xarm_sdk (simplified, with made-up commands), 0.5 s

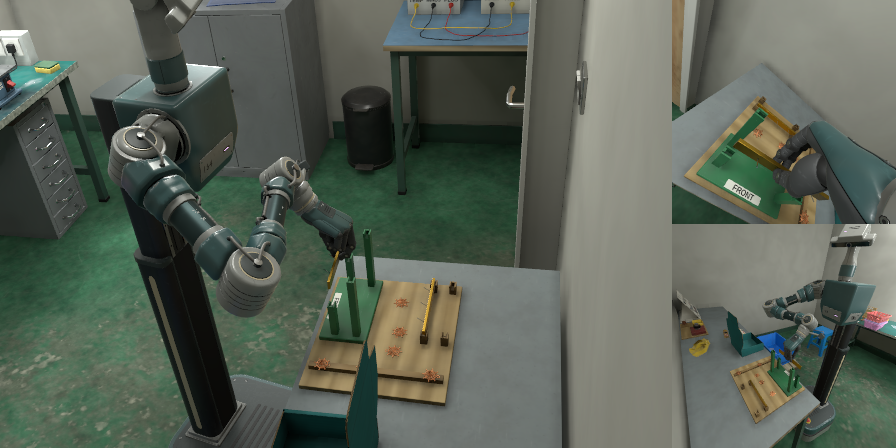R 360 49 956, 1 -5 -100, 98 18 0, 1, tips 15 38 124, 24 53 126, 7 54 126, -10 42 56, -22 42 51. Base. Camera 956 -1072 1938, -38 72 -58, 91 40 -10
arm.set_servo_cartesian([359.9, 49.0, 955.9, 179.8, 2.8, 100.5])
arm.set_gripper_position(5)
arm.move_thumb(15.4, 37.5, 124.2)
arm.move_index(24.2, 52.7, 126.1)
arm.move_middle(6.6, 53.5, 125.6)
arm.move_ring(-9.8, 42.2, 55.9)
arm.move_little(-22.0, 41.7, 50.7)
base.move(0.0, 0.0, 0.0)

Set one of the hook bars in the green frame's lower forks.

arm.set_servo_cartesian([360.1, 48.9, 923.8, 179.8, 2.9, 100.5])
arm.set_gripper_position(2)
arm.move_thumb(19.3, 57.5, 116.2)
arm.move_index(20.9, 40.8, 121.1)
arm.move_middle(5.7, 43.0, 120.5)
arm.move_ring(-9.9, 42.4, 55.8)
arm.move_little(-21.2, 40.9, 51.3)
